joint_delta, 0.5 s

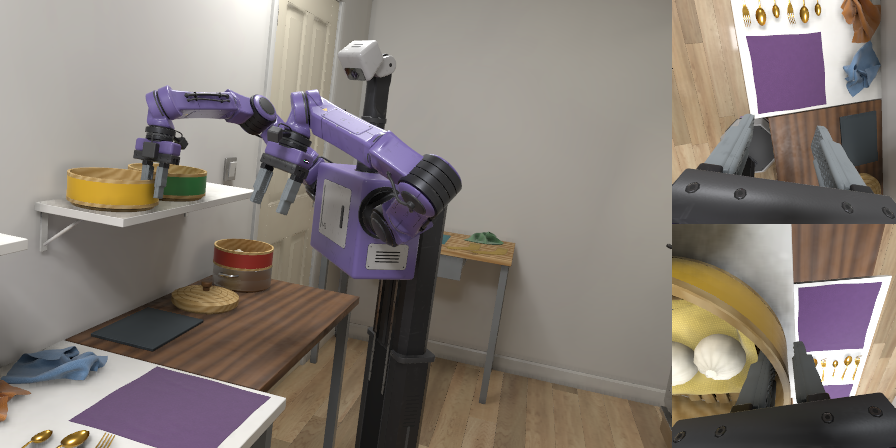R joints 133 8 51 65 -8 -93 9, 582 -33 1214, 9 15 -99, -85 53 0, 23. L joints 148 67 74 130 -23 -124 -41, 367 235 1249, 30 5 -95, 55 -82 13, 64. Torso joints 813. Base. Camera 711 1486 1457, -36 -91 -18, -93 35 11

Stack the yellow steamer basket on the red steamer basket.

R502501500502500500501477 L500499500500500500501500 B500500500
